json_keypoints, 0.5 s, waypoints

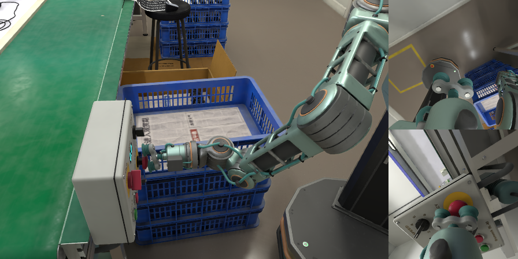R 544 -568 762, 66 -76 -1, 20 19 -96, 40. L 453 -54 941, 0 0 -100, 0 -100 0, 40. Camera 902 -176 1296, -63 -43 -65, -58 82 3
{"right": {"points": [465.8, -477.7, 763.8, 538.5, -573.9, 791.3, 550.3, -562.7, 733.6]}, "left": {"points": [452.3, -53.8, 1060.7, 452.7, -84.2, 940.9, 452.7, -24.2, 940.6]}}

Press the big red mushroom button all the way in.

{"right": {"points": [455.9, -465.4, 759.8, 528.2, -561.8, 788.0, 540.4, -550.8, 730.3]}, "left": {"points": [455.7, -58.3, 1059.1, 455.6, -88.3, 939.1, 455.7, -28.3, 939.1]}}
